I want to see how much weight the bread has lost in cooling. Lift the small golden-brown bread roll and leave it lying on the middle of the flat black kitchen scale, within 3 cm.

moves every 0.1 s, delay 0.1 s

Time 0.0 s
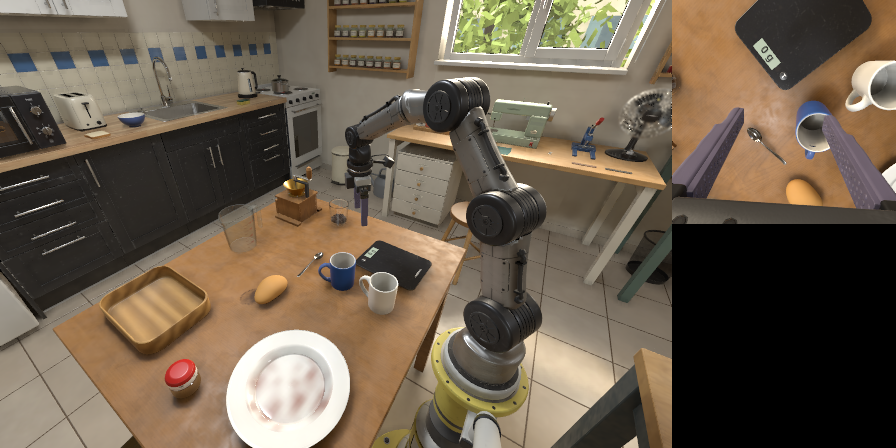C534 R518617436507599509515508401080e546526372

hold
R494502497502498499500
R485506493504494497500
R474509488506491495500
R465511484508488494500
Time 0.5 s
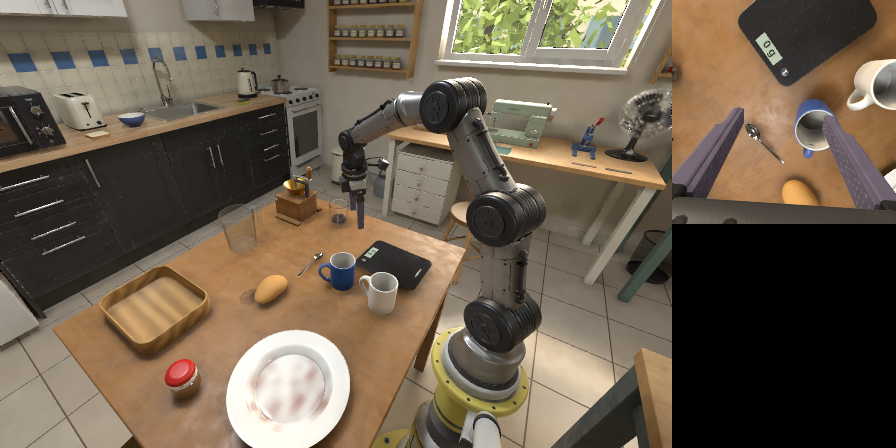C534 R512620433510598515523512403080e542526370

R460513481509487492500
R458514479508487491500
R457514479508487491500
R457514479508487491500
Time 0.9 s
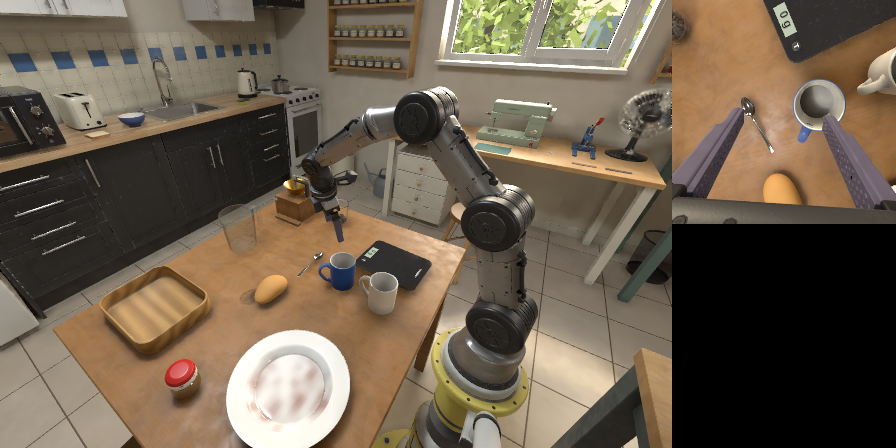C534 R494625425518594530543519412080e529530365

R457515479508487491500
R458515479508487490500
R459516480507487489500
R460517480507488489500
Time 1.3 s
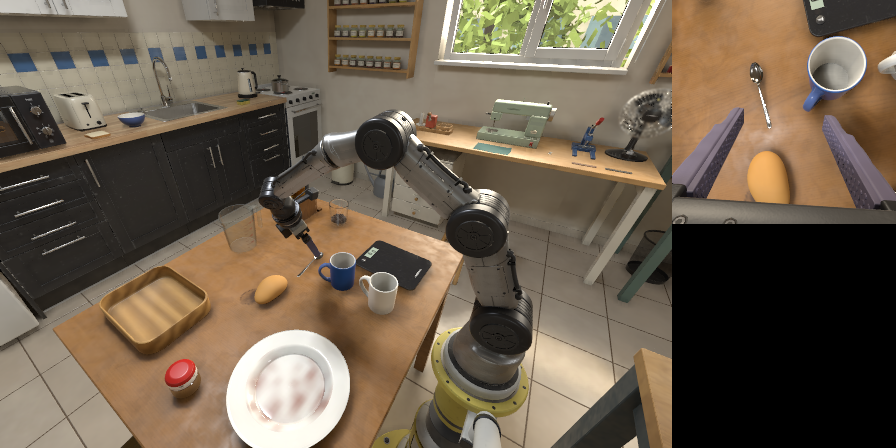C534 R473633415526585546565520427080e513539360

R461518482507488489500
R463519484506489488500
R466521486506489487500
R468522487506489487500
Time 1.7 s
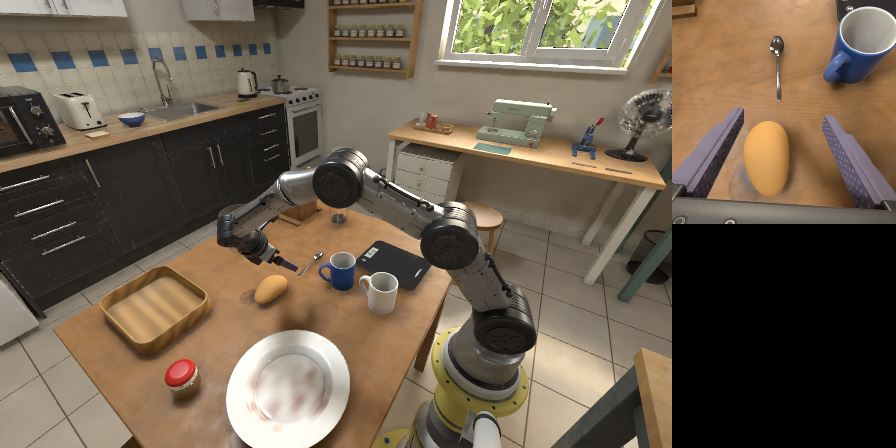C534 R457642408533574559579512440080e497554354

R473522490506490487500
R478522493505491488500
R483519496504493490500
R488514498503495493500
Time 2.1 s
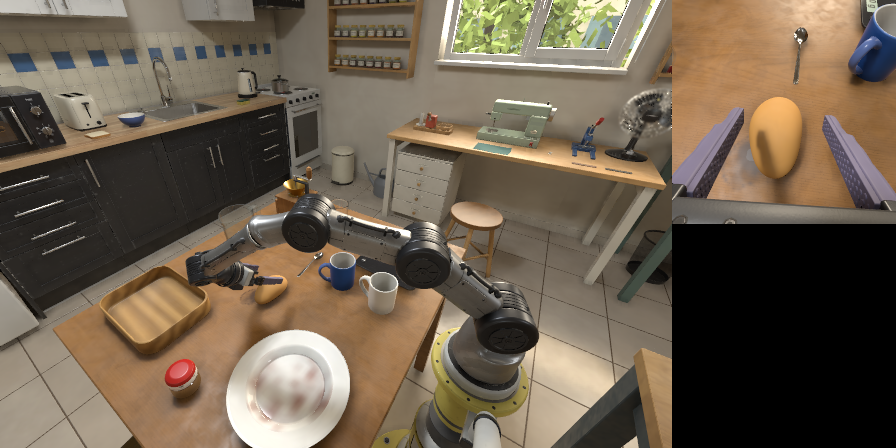C534 R449650406537565567587502450080e486571350

R494509499502497496500
hold
hold
R500502501
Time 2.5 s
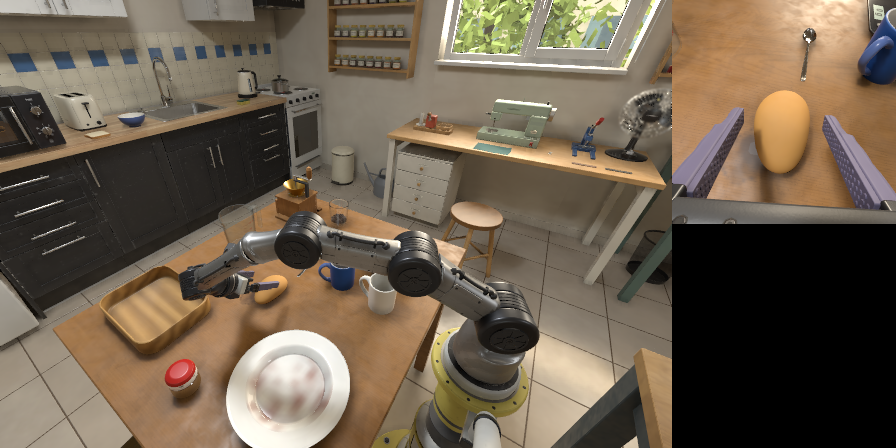C534 R447652405538562569588500452080e484575349

R503513505
R506524509
R507529511
R506527511
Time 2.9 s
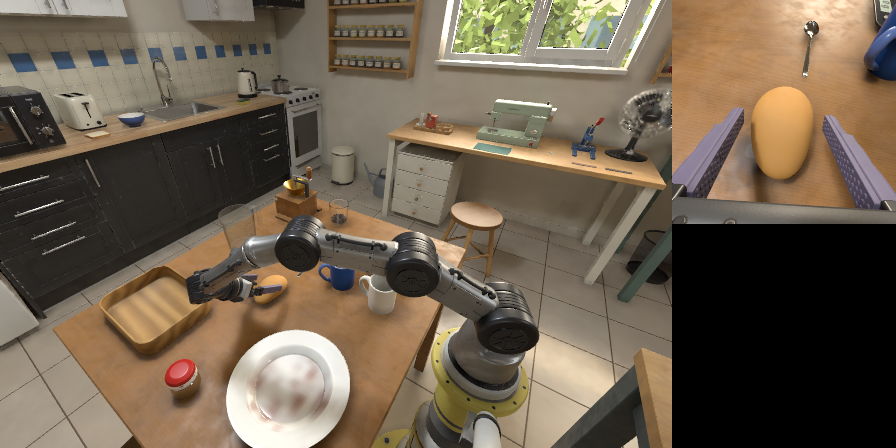C534 R449660408538562569588500452080e483579351

R505521509
R503514506
R501508503
R501504501
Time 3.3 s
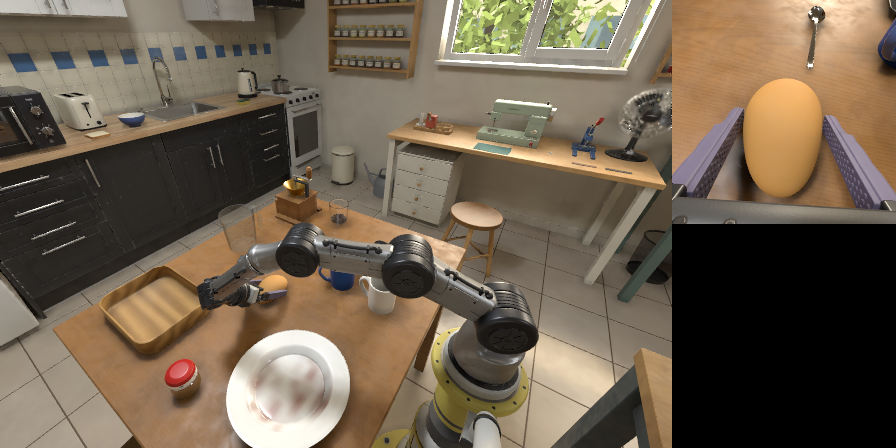C534 R450667411538562569588500452080e483584353

hold
hold
hold
R500500500500500500482
hold
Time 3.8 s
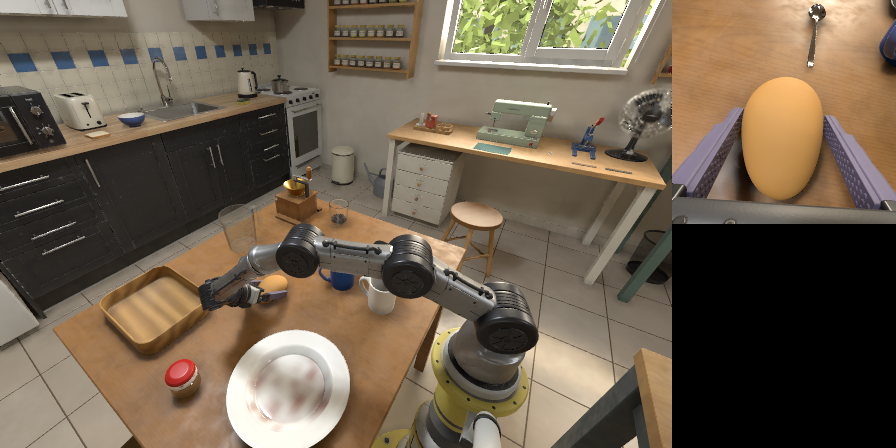C534 R451667411537562569588500452073e483584353

hold
R500500500500500500497
hold
hold
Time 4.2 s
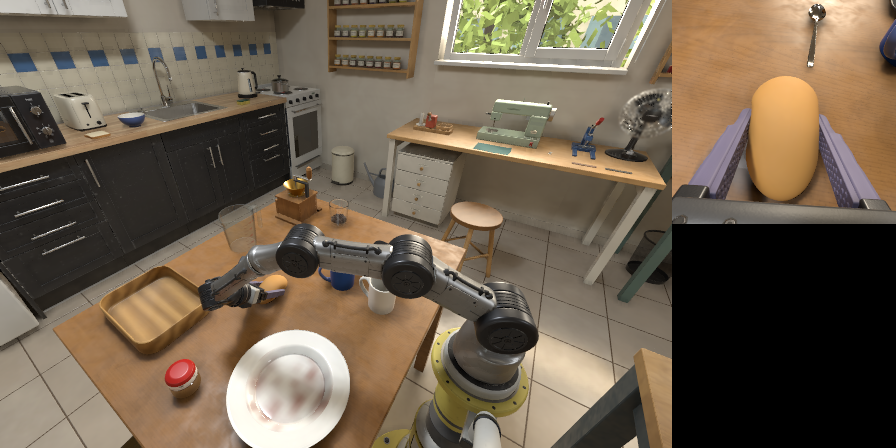C534 R451667411537562569588500452060e483584353

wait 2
R502490502
R505478504
R508467509500499500500
R513462515
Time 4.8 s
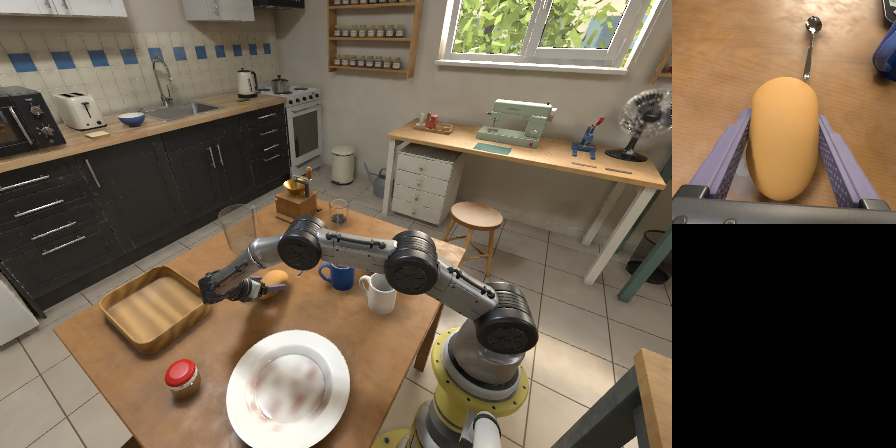C534 R453657414537562569588500453060e485576354

R518461524499498500500
R522463530499496501500
R525466534498495501500
R527471537498495500500
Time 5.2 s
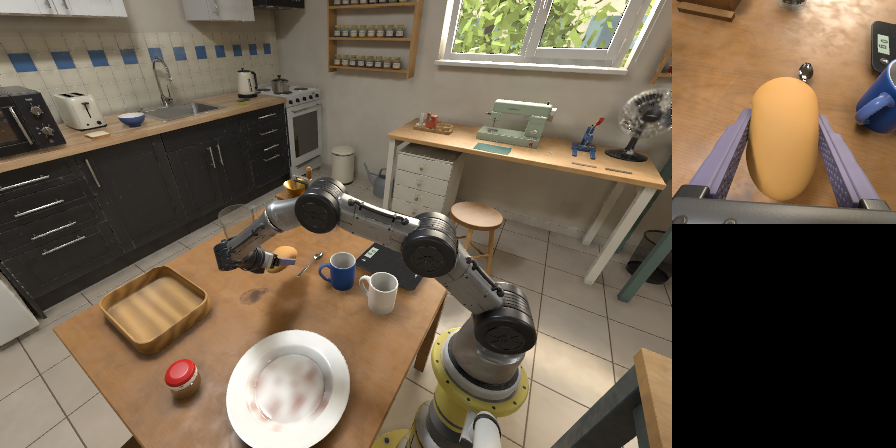C534 R462643426532564570591500458060e496559360

R530476539498495500500
R534480538498495501500
R538483535498494501500
R541486531498493501500
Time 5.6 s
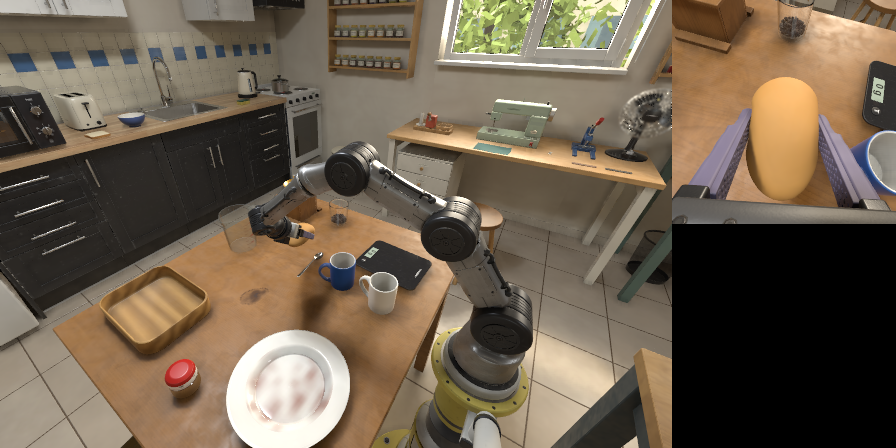C534 R479633443525567570594500467060e509547367

R545491525498493500500
R549495519498494500500
R552499511498494501500
R553502504498494501500
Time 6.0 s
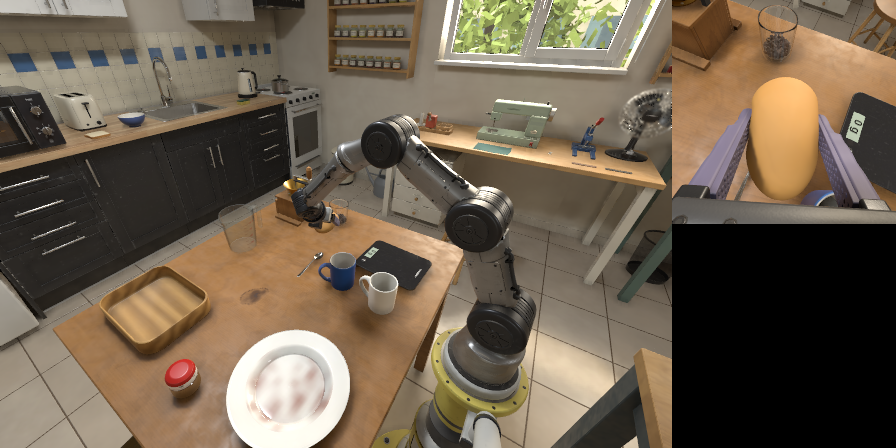C534 R498631450518569570597500475060e525538370

R553506497498494500500
R553509492498494500500
R552513488498494500500
R550517487498495500500
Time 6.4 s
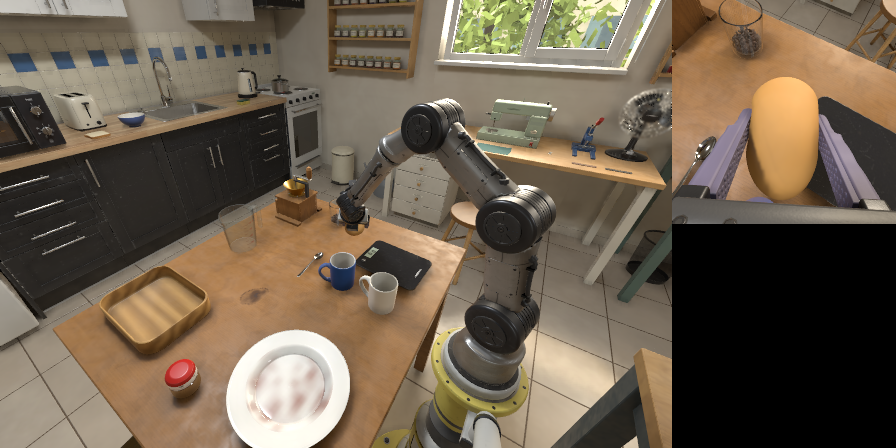C534 R524636446510571569599500486060e541533368

R548521487498495500500
R546525488498495500500
R540528491498496500500
R533529495499497500500
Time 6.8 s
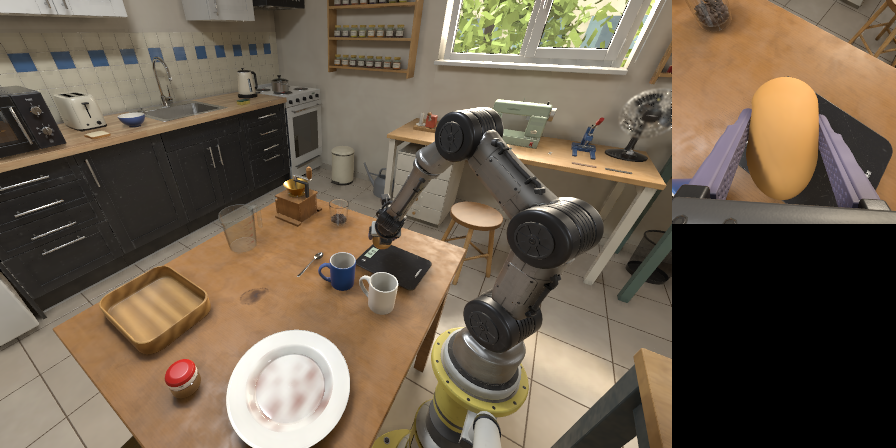C534 R543648441505573568600501492060e553538365

R523526498499498500500
R515521500
R508512501500499499500
hold
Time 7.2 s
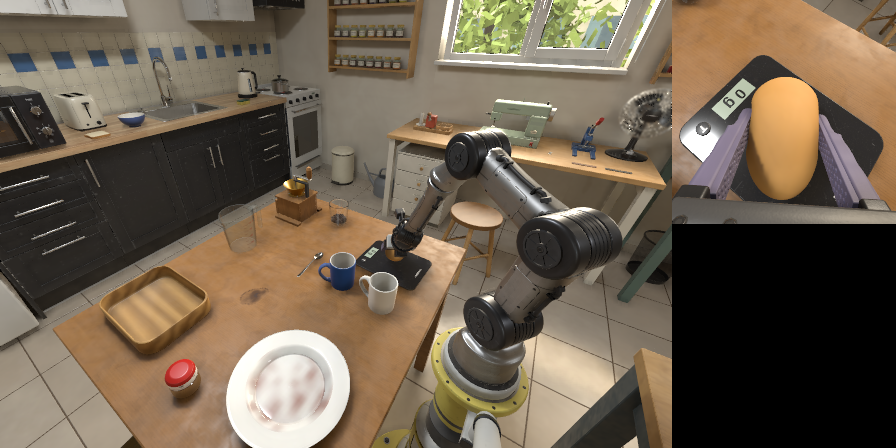C534 R548655441504574567600500494060e557545366

hold
hold
R500508500
R500515500
R501516500
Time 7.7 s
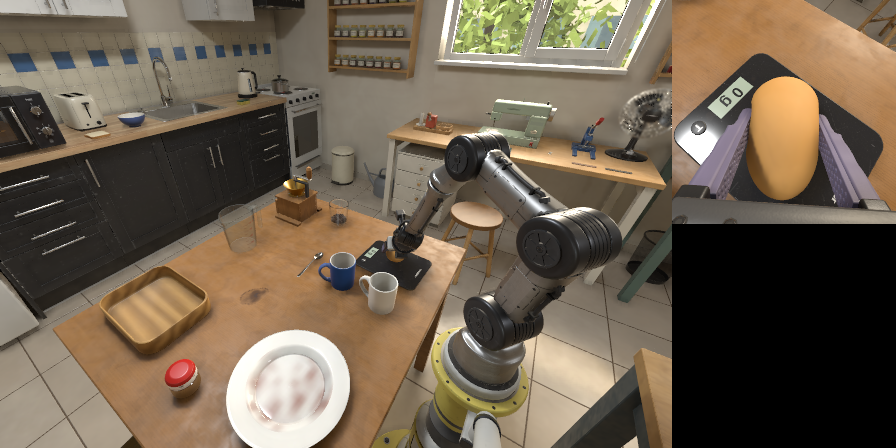C534 R548659441504574567600500494060e556547367

R500513500
R500510500
R500506500
hold
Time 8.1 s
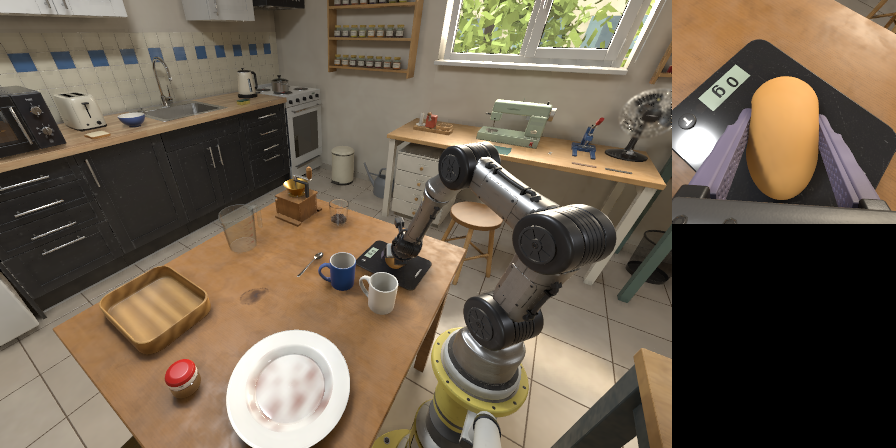C534 R548663441504574568600500494060e556551369

hold
hold
R500501500500500500520
hold
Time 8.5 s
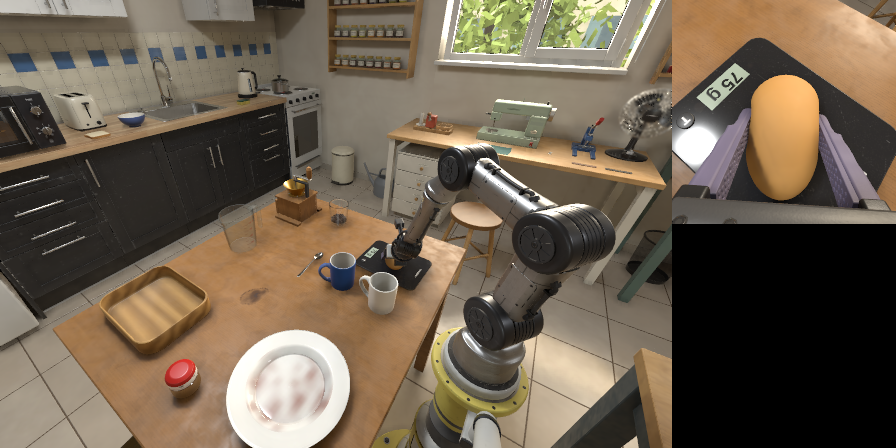C534 R549663441504574568600500494060e556551369

R500500500
hold
R500494499
R500484498
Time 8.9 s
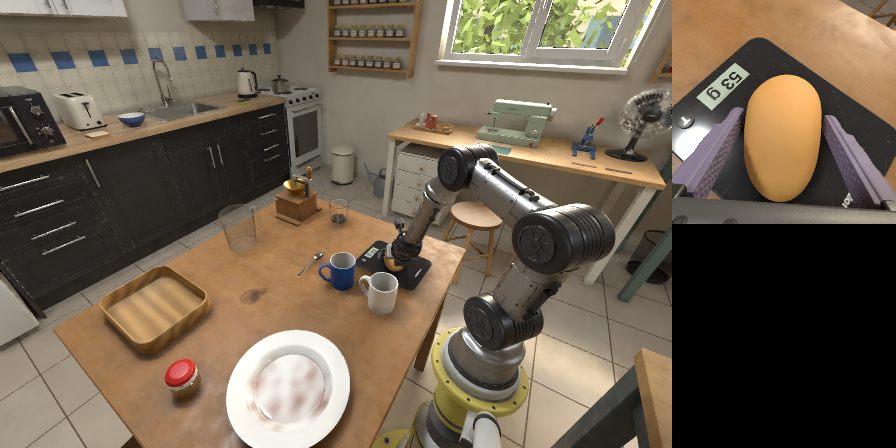C534 R549663441504574568600500494080e556550369

R500471495
R499458489
R499451483
R499452479
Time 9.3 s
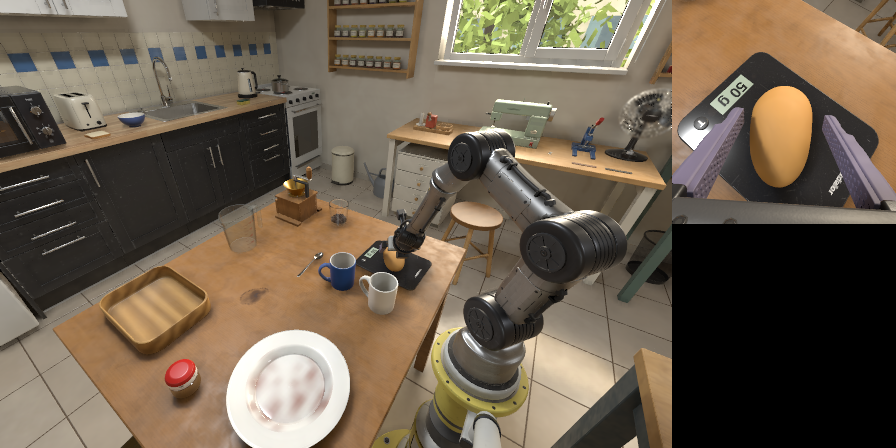C534 R548648438504573568600500494080e558537359

R499461479
R499472482
R500484488
R500494495
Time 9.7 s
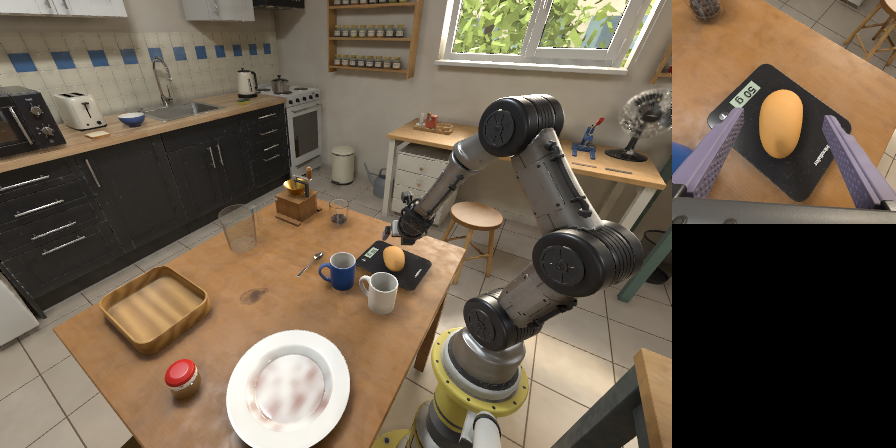C534 R548633429504573568600500494080e561526348

hold
hold
hold
hold
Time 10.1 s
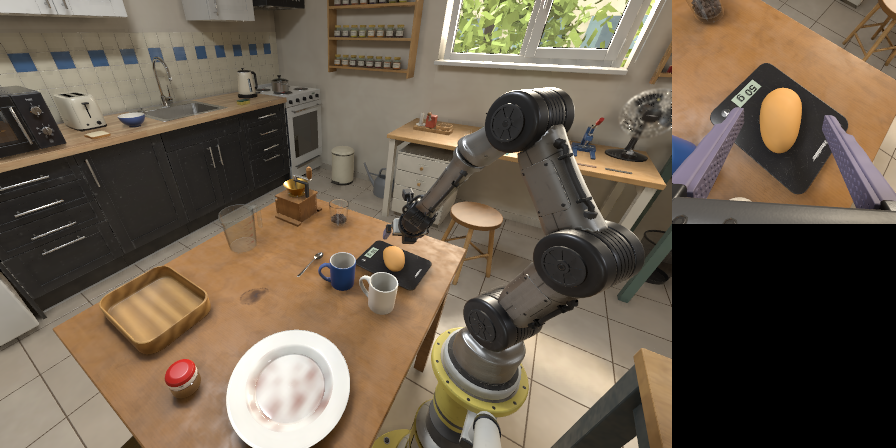C534 R548632429504574568600500494080e561526348

hold
hold
hold
hold
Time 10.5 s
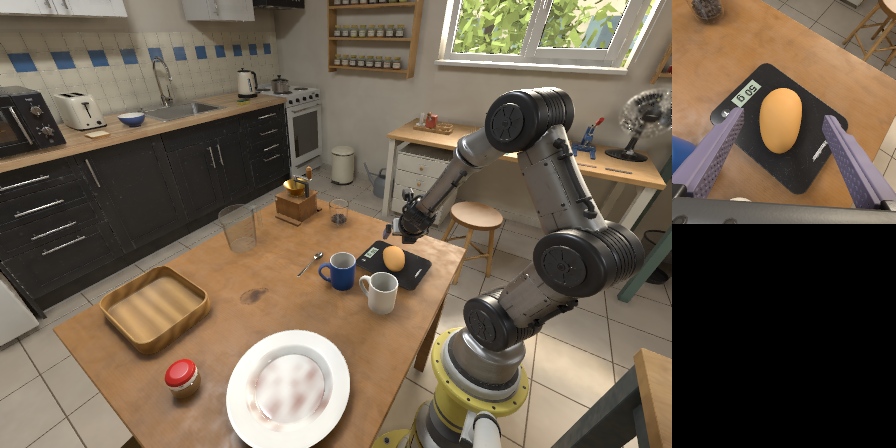C534 R548632429504574568600500494080e561526348

hold
hold
hold
hold
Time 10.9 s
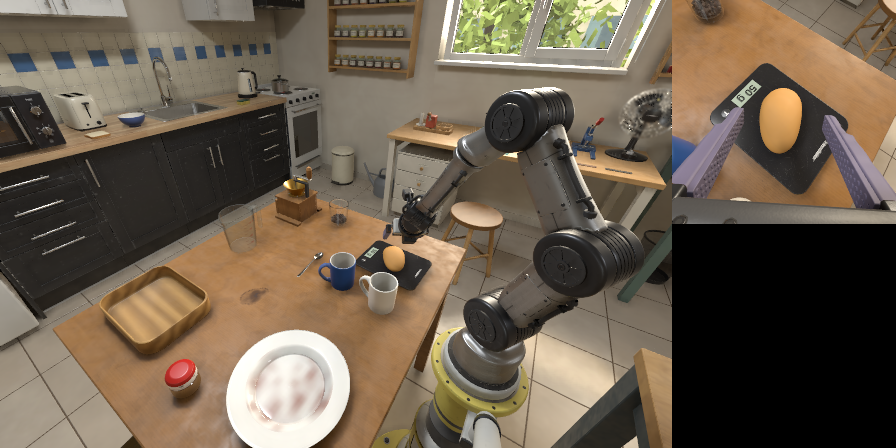C534 R548632429504574568600500494080e561526348

done
